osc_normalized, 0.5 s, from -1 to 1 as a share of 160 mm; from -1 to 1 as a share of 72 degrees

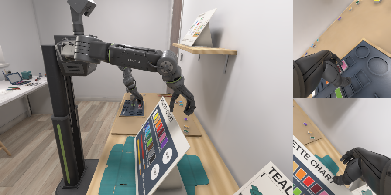R 609 -492 290, -16 1 -99, 97 21 -15, 47, tips 13 9 104, 18 69 105, 3 69 105, -11 69 102, -23 71 91. L 411 89 47, -17 0 -99, -99 0 17, 27, tips 13 -12 105, 13 -67 106, 5 -36 62, -8 -34 53, -19 -34 48. Base. Camera 478 -1075 563, 0 93 -36, 100 1 3

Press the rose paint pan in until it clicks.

[-0.001, 0.001, 0.000, 0.000, 0.000, 0.000, -0.15, 0.000, 0.000, 0.000, 0.000, 0.000, 0.000, 0.000, 0.000, 0.000, 0.000, 0.000, 0.000, 0.000, 0.000, 0.000, -0.001, -0.001, 0.026, 0.000, 0.000, 0.000, 0.35, 0.000, 0.000, 0.000, 0.000, 0.007, -0.001, 0.000, 0.002, 0.007, 0.000, 0.000, 0.008, 0.000, 0.003, 0.012, 0.000, 0.000, 0.000]
